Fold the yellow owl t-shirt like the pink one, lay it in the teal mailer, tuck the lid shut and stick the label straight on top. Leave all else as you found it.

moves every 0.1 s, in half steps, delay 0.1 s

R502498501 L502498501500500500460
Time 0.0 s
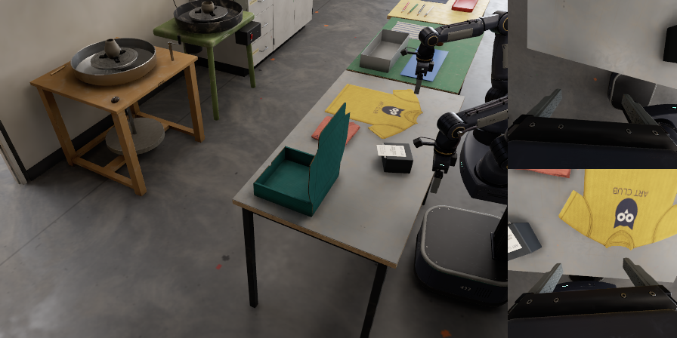C540 R674749676500600500535500594110e752680684 L648757527500600500535500594110e723682543

L502498505500500500460
L502496513501500503460
L502494526
L502492542502500505460
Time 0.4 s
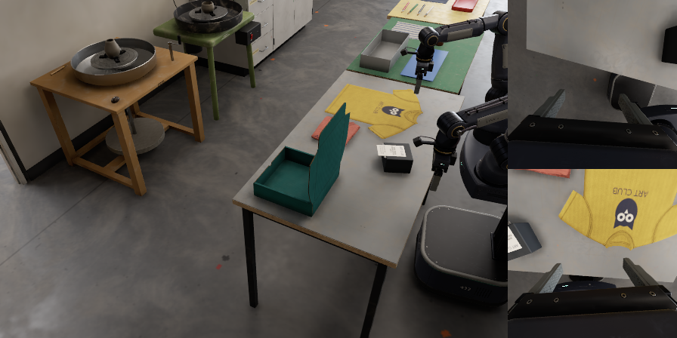C540 R674749676500600500535500594110e752680684 L648757528499600500535500594090e723681543

L502490560504500509472
L501486575505500512500
L500484589505500512500
L500484593504500514500
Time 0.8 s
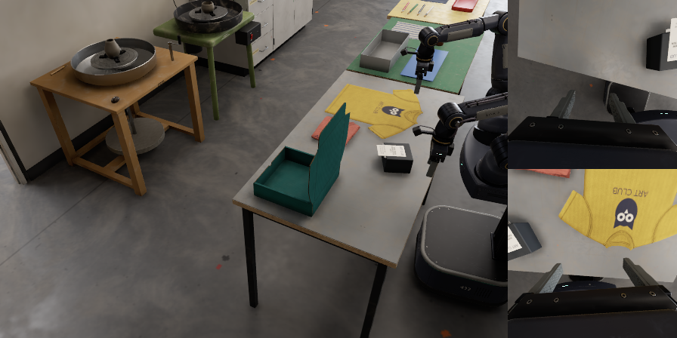C540 R674749676500600500535500594110e752680684 L647755542493600503535500594055e728681543

L500482598506500514500
L500482598506500514500
L500482598507500513500
L499484595507500513500
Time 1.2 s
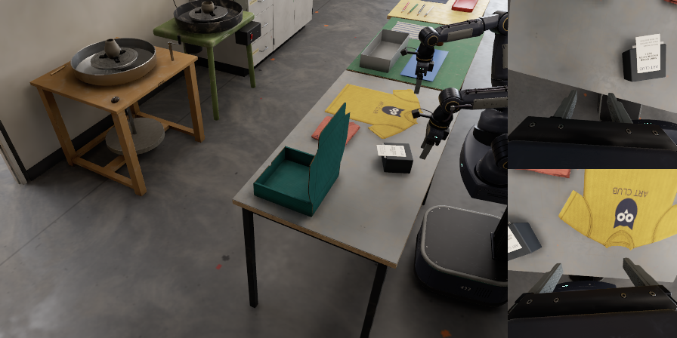C540 R674749676500600500535500594110e752680684 L646752562483598506534501594055e732681542

R503500499 L500484598506500514500
L499482599506502514500
L500482598506502514500
L500482598507500513500
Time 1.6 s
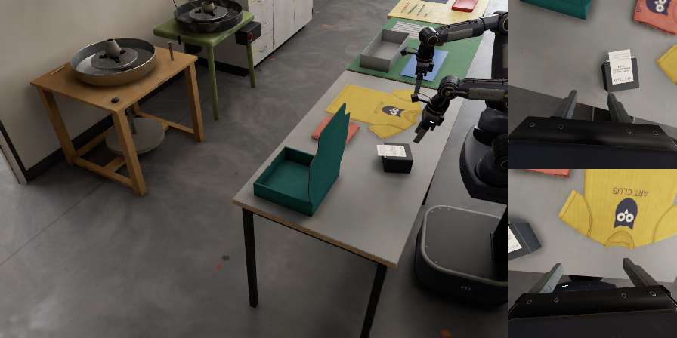C540 R675749676500600500535500594110e752680684 L646748583473596510535500594055e731681541

L499484595507500513500
L499484590505500512500
L501486578505500512500
L503488563504500509500
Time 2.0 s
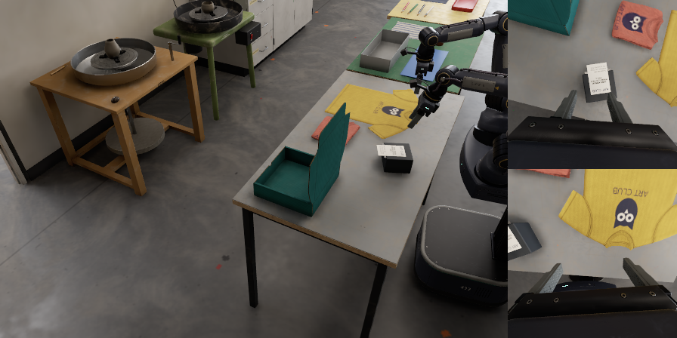C540 R675749676500600500535500594110e752680684 L645745600466593513535500594055e724681543

L503490545503500506500
L500494530502500505500
L500496516
hold
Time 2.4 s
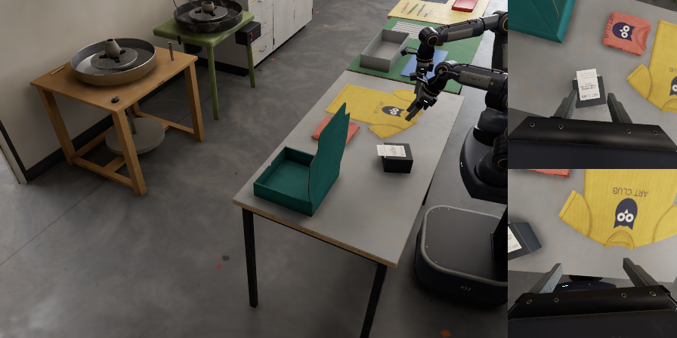C540 R675749676500600500535500594110e752680684 L645744611460591514534500594055e720681544

hold
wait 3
L504498497
hold
hold
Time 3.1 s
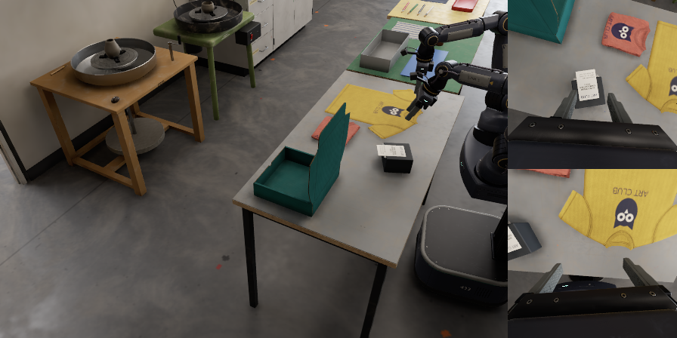C540 R675749676500600500535500594110e752680684 L645743611460591514534500594055e720681544

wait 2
B500502500
B500506499
L501498498 B500511499
B500516499
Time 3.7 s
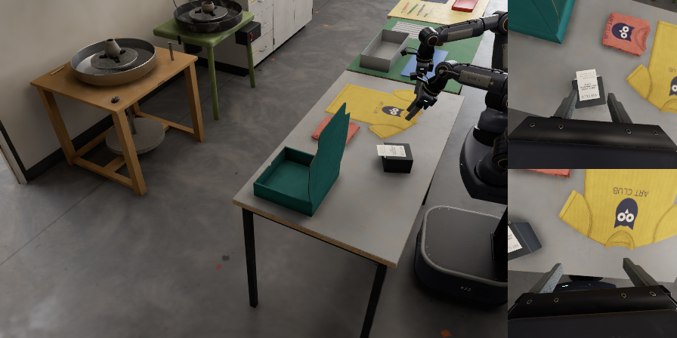C540 R674749676500600500535500594110e751680683 L645743611460591514534500594055e719681543

B500520498
B500524497
B500528497
B500532498
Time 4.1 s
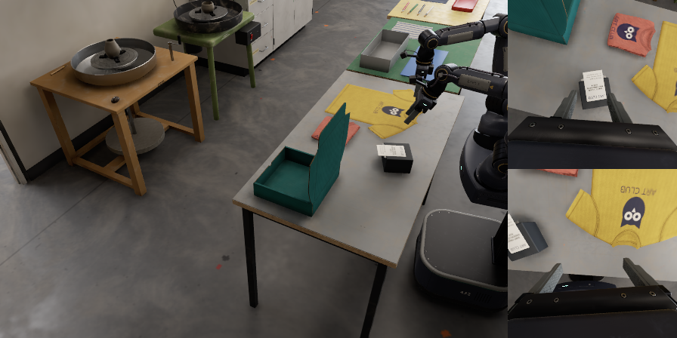C540 R672749670500600500536500593110e749680675 L642743605460591514535500594055e716681536

B500537497
B500539496
B500544496
B500547496
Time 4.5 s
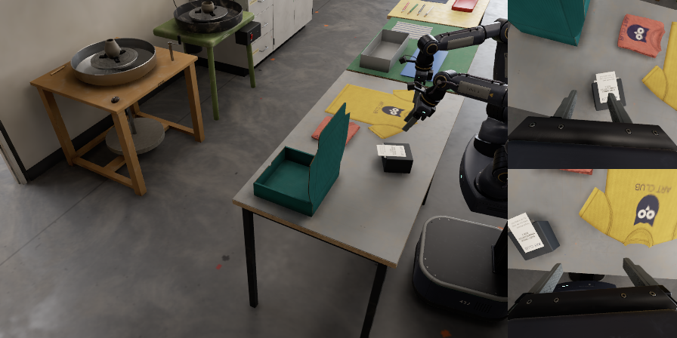C540 R667749655500600500537500593110e745680662 L637743591460591515536500593055e710681523

B501551495
B501553495
B500557495
B500561495
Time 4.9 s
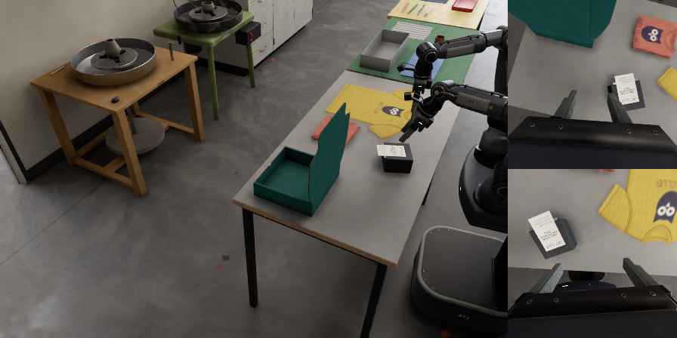C540 R660749637500600500538500593110e738680642 L629743573461591515537500593055e701681504

B500564494
B500565494
B500569493
B501569494
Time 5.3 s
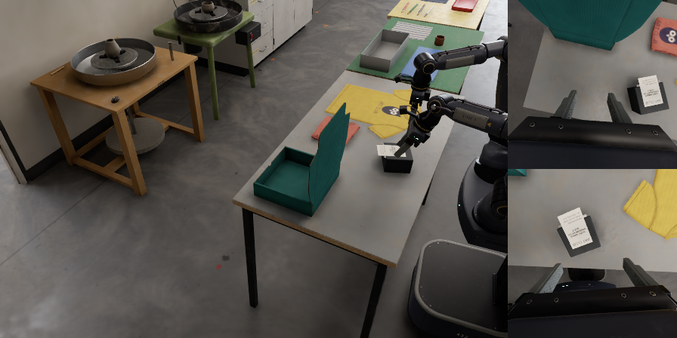C540 R651749614500600500540500592110e729680618 L619743551461591516539500592055e690681480

B501571494
B501574493
B500576493
B500575493
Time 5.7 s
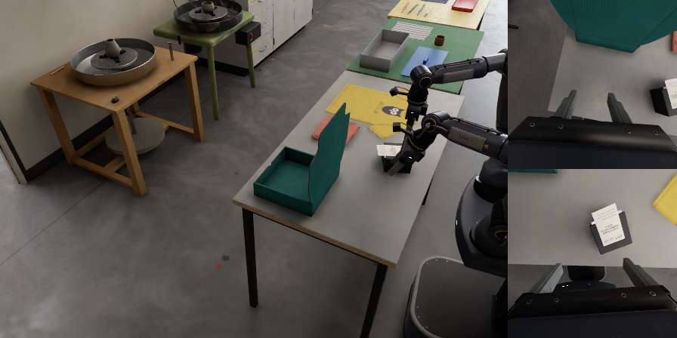C540 R640749588500600500541500591110e718680590 L607743525461591517540500591055e677681453

B500577493
B501577493
B501578493
B501579492
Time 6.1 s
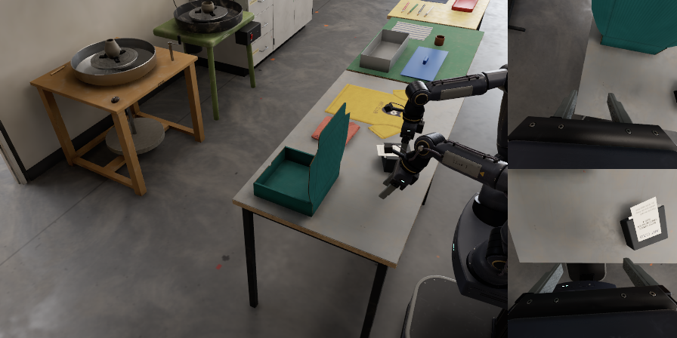C540 R630749564500600500543500590110e706680562 L595743502461591518542500591055e662681425

B500577493
B500577493
B500578493
B501576493
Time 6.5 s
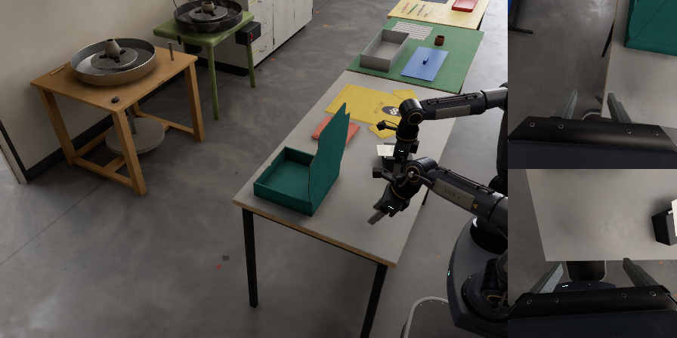C540 R616749532500600500545500589110e693680532 L579743471462591518544500590055e646681396

B501576493
B500573493
B500574493
B500572494
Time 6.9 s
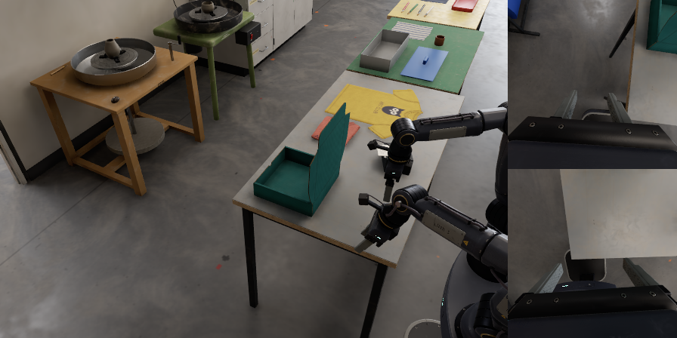C540 R603749506500600500547500588110e680680504 L565743445462591519546500589055e631681369

B501568494
B501567494
B501565494
B500560494
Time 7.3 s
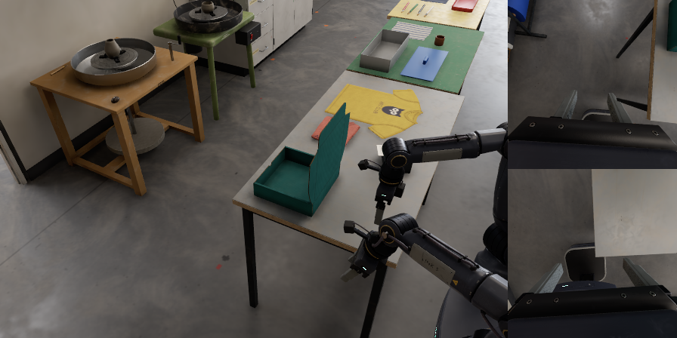C540 R590749481500600500549500587110e668680478 L551743421463591520548500588055e616681344

B500559494
B500556495
B500552496
B500548496
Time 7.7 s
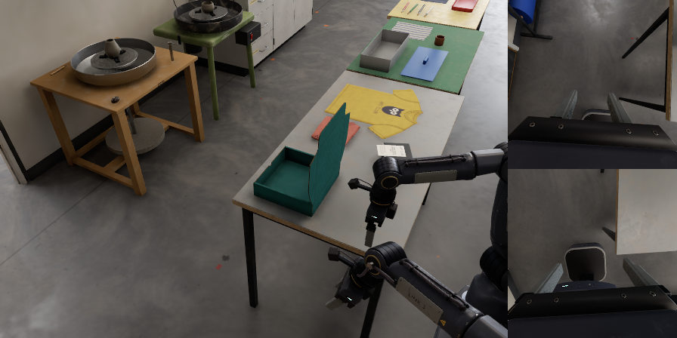C540 R579749461500600500550500587110e657680456 L540743401463591521549500587055e603681323

B500546496
B500541496
B500538496
B500534497
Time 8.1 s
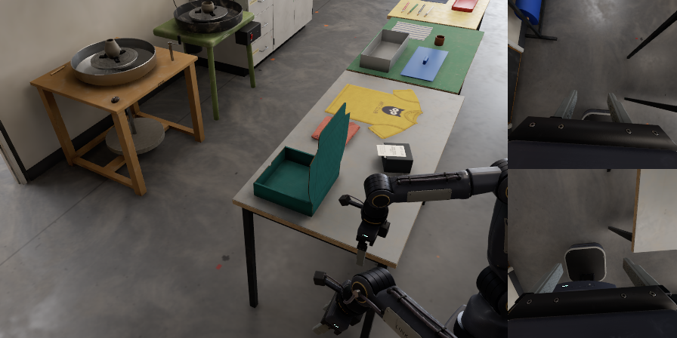C540 R571749445500600500551500586110e648680439 L530743386463591521550500587055e593681307

B500530497
B500525498
B500521498
B500517498
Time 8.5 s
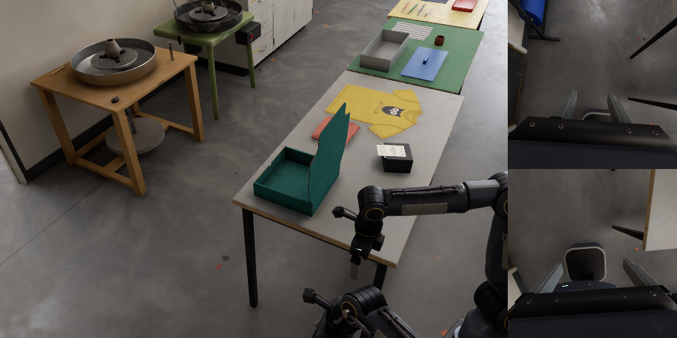C540 R565749434500600500552500586110e642680428 L524743376464591521551500586055e585681297

B500512499
B500508499
hold
hold
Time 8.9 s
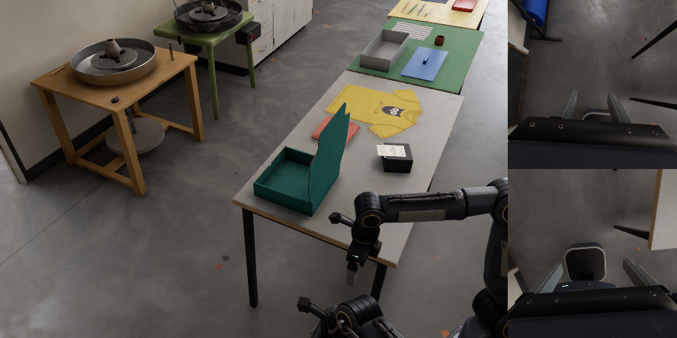C540 R562749430500600500552500585110e640680423 L521743371464591522551500586055e582681292

hold
B501500500
B504501500
B509501500
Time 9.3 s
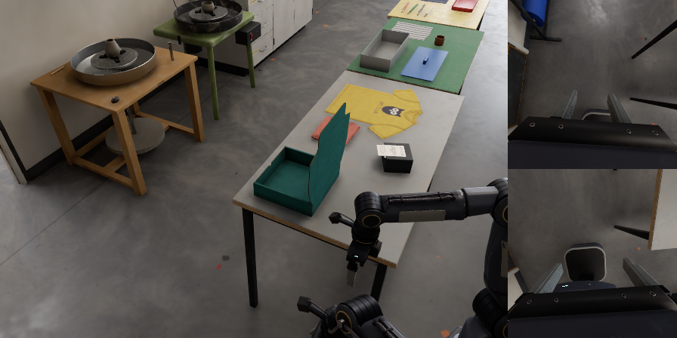C540 R562749430500600500552500585110e640680423 L521743372464591522551500586055e582681292

B515501500
B520502500
B526503499
B531503499
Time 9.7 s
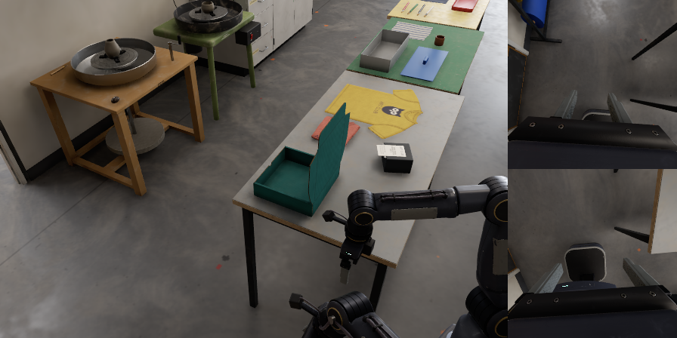C540 R557749432500600500552500585110e634680425 L516743374464591521551500586055e577681294

B536504500
B541504500
B546505499
B550505499
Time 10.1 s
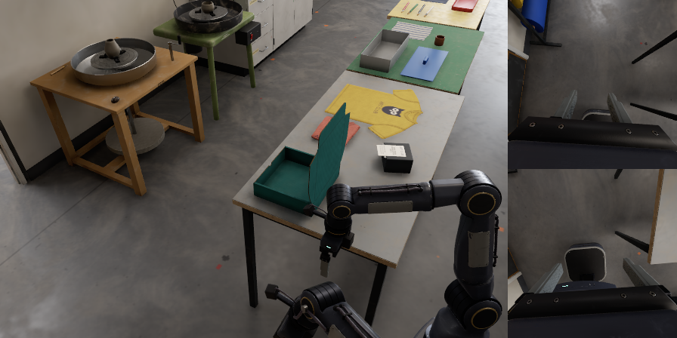C540 R546749438500600500552500585110e621680432 L505743380463591522551500586055e563681301

B555506499
B558506500
B560506499
B565506499
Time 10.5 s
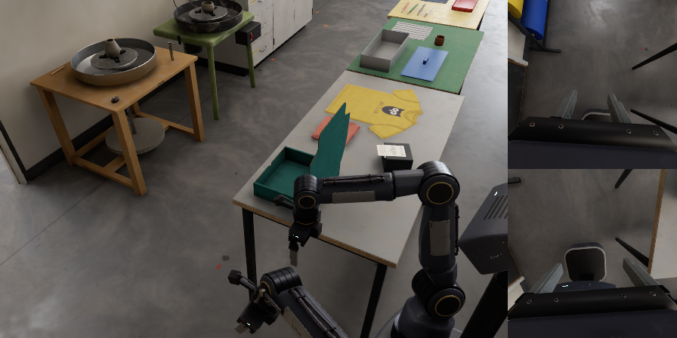C540 R523749449500600500552500585110e601680441 L482743391464591522552500586055e543681311

B567506499
B570507500
B572508499
B574508499
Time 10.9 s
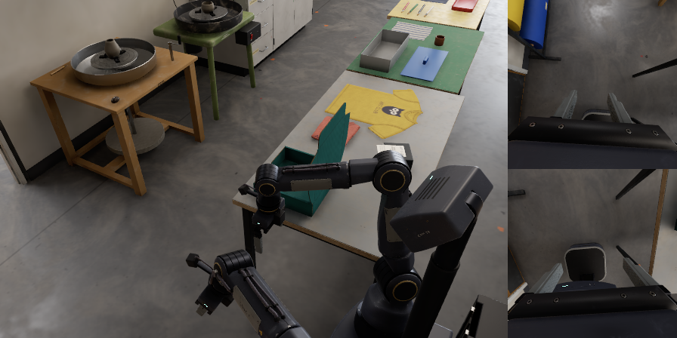C540 R498749461500600500553500585110e575680454 L456743403464591522552500586055e517681323

B574507499
B576507499
B576508499
B576508499
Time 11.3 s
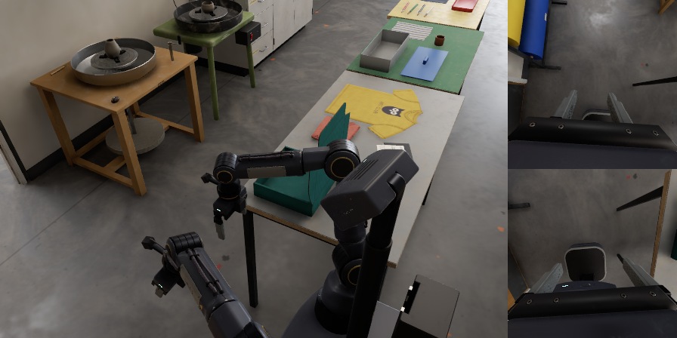C540 R469749475500600500553500585110e547680468 L428743417464591522552500585055e488681337

B576508499
B575508499
B573507499
B573507499
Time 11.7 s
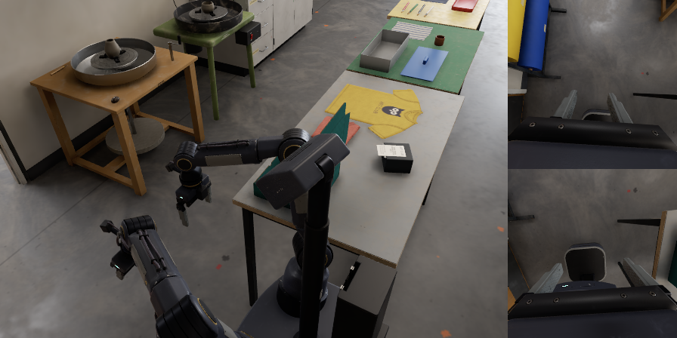C540 R441749489501600500553500585110e518680481 L399744432464591522552500585055e459681351

B569507499
B568507499
B565507500
B562506500
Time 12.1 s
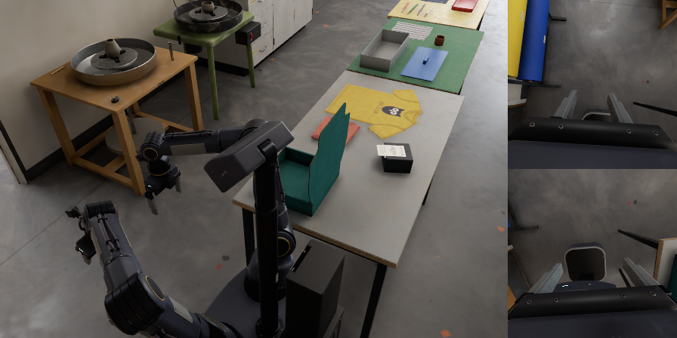C540 R414749502500600500553500585110e491680495 L372743445464591522553500585055e432681364

B558506499
B553505499
B550505499
B545505500
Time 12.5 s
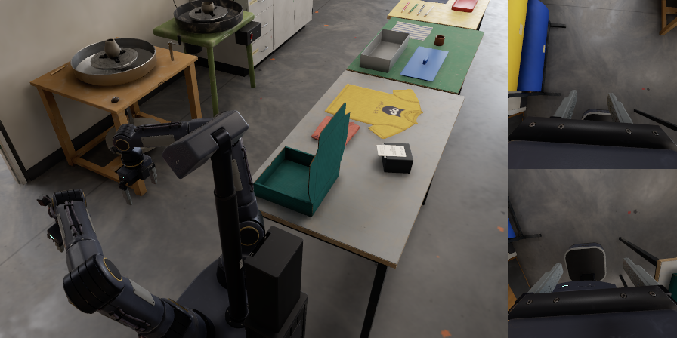C540 R392749514500600500554500584110e469680506 L349743456464591522553500585055e409681376

B542504500
B536503500
B531503499
B526503499
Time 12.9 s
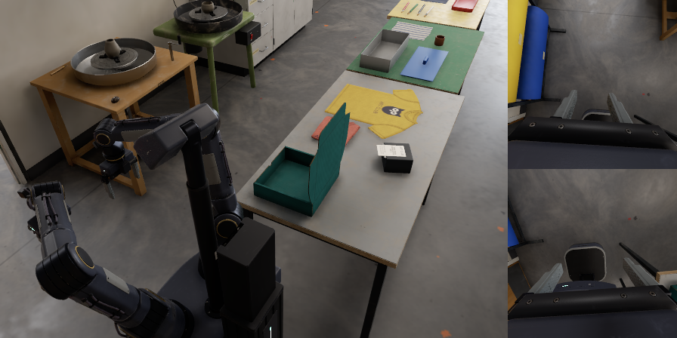C540 R376749522500600500554500584110e453680514 L333743464464591522553500585055e393681384

B520502500
B515502500
B509501500
hold
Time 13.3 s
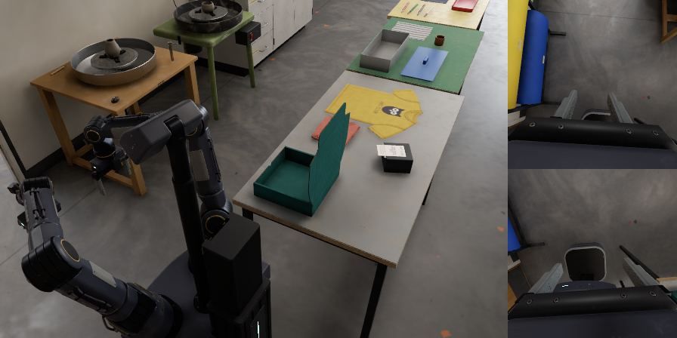C540 R368749526500600500554500584110e445680518 L326743468464591522553500585055e385681388

B503501497
B506502490
B512504483
B518505477
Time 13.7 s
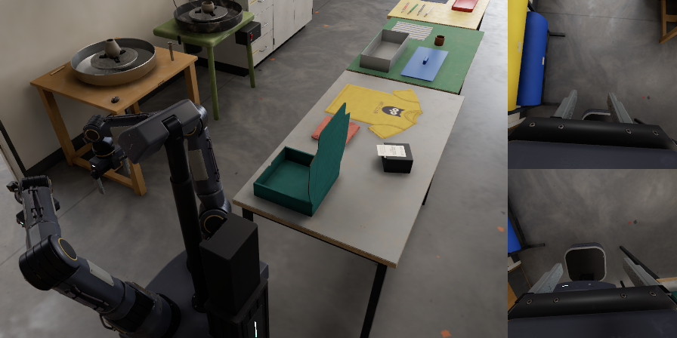C540 R367749527500600500555500584110e444680518 L324743470464591523554500584055e382681389

B523506471
B527507464
B531508457
B537510451
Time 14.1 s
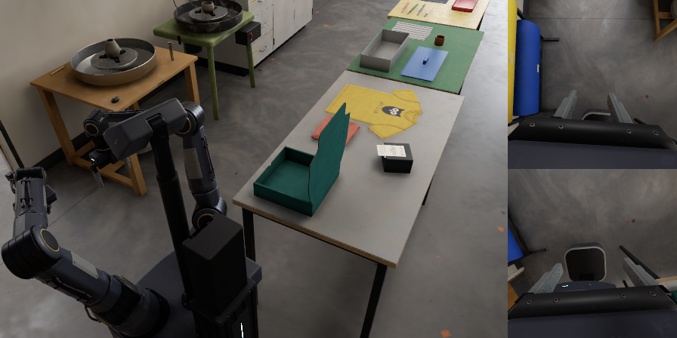C540 R365749536500600500561500579110e441680521 L317743483466591525561500579055e369681397

B541510447
B545511440
B549512435
B552513430
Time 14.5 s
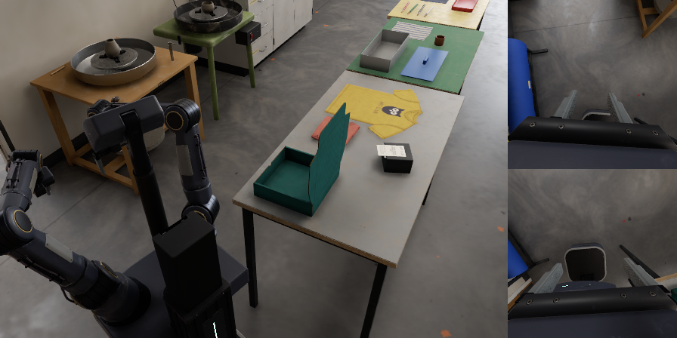C540 R364749553500600500573500568110e436680526 L308743508471591530572500569055e346681415

B556513426
B558513423
B561514421
B563514417
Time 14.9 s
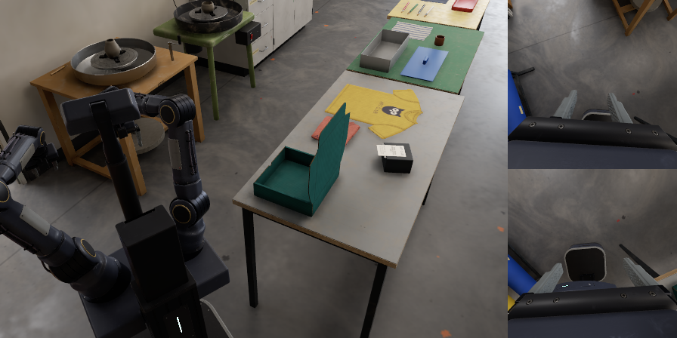C540 R366749576500600500586500551110e432680534 L303743544478591536585500552055e320681445

B564514415
B565514414
B567515412
B567515411
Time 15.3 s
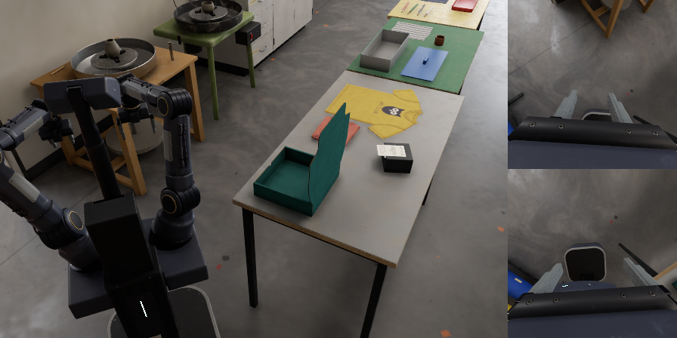C540 R374749598500600500595500532110e428680545 L305743580486591540594500533055e298681485

B566515413
B566514413
B564514416
B562514418
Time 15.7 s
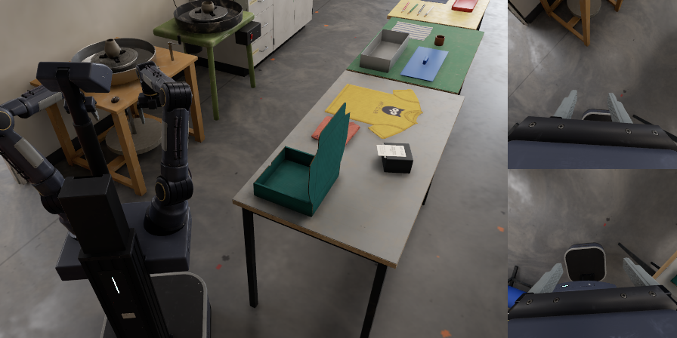C540 R391749624500600500600500503110e428680556 L320743627498591542600500504055e287681533

B562514419
B559513422
B558513423
B553512430
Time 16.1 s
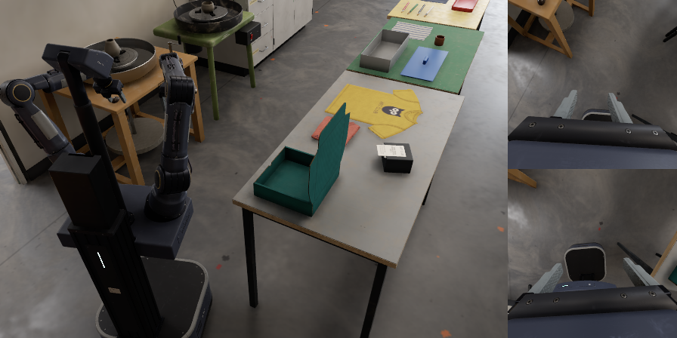C540 R408749639500600500598500482110e430680566 L339743657507591542599500483055e287681577

B550512434
B547512437
B542511443
B538510450
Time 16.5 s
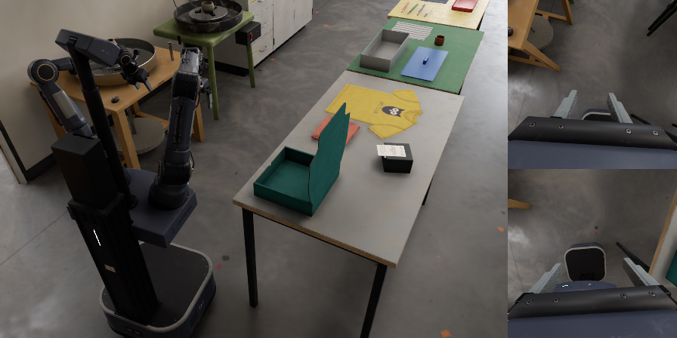C540 R430749652500600500592500460110e434680574 L366743685516591539592500461055e296681613

B535509454
B530508460
B525506467
B520505473
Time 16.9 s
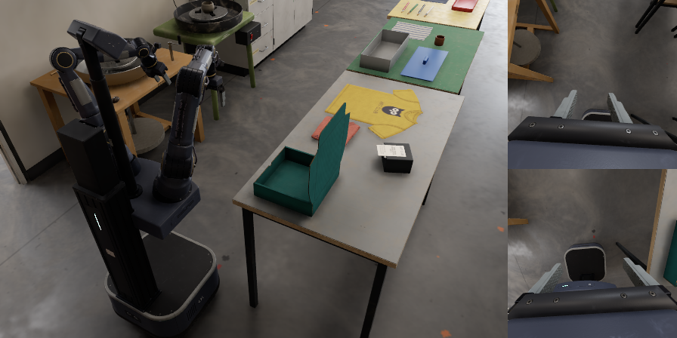C540 R444749657500600499585500448110e437680579 L385743698521591536586500449055e306681636

B514504481
B510503487
B505502493
B502501496
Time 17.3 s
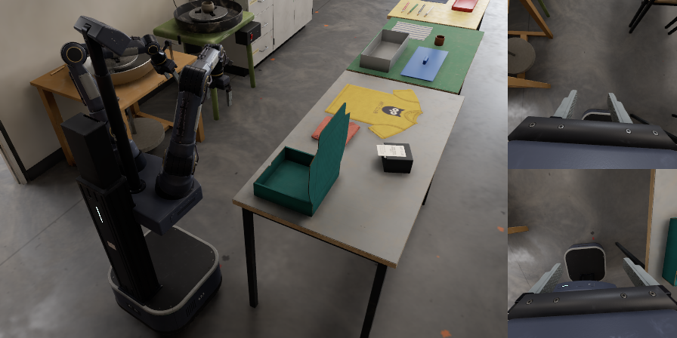C540 R450749658500600500582500443110e439680581 L395743703524591535583500444055e311681647

B502503492
B504505485
B506508477
B509510471
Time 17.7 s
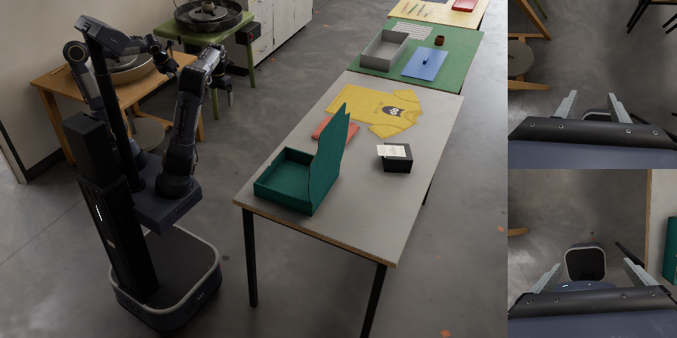C540 R452749657500600500581500441110e438680581 L397743703524591535581500442055e313681650

B511513463
B513515458
B514517451
B517519444
